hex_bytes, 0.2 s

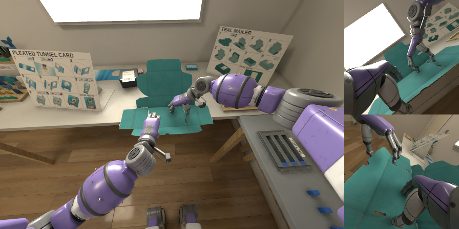R 42 509 389, 5 100 0, -98 5 21, 67, tips 15 6 124, 20 89 126, 3 89 125, -12 87 122. L -72 482 281, 2 87 49, -3 49 -87, 70, tips 14 -2 124, 21 -87 125, 4 -87 125, -12 -88 122. Base. Camera 1328, 0 80 60, 100 0 0

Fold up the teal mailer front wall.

8008008008008008003F78008008008008008008008008008008008007DB6B97ED6998017FB6DE7FE7F37FC800800800800800800800800800800800800
